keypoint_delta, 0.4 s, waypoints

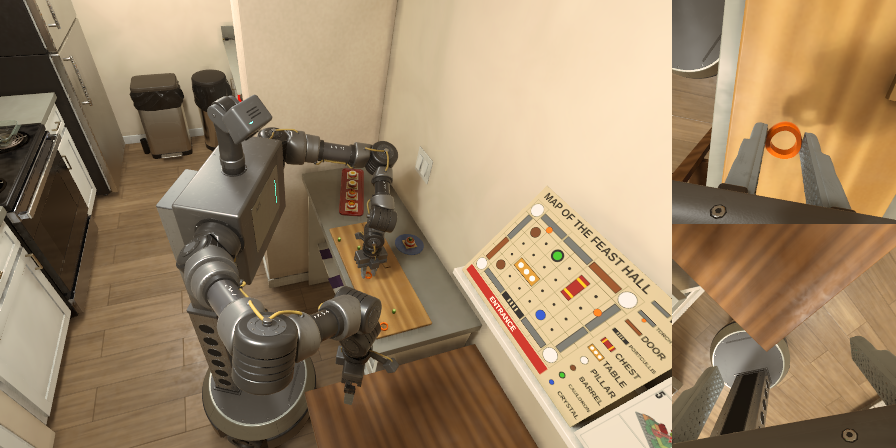R 85 956 447, 0 100 0, -19 0 -98, 110. L 174 1150 941, 1 100 0, 95 -1 30, 30. Base. Camera 1217, 3 69 72, 100 -4 0

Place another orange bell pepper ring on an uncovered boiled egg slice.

R500500501500499500500499500 L490498657495501500504501500
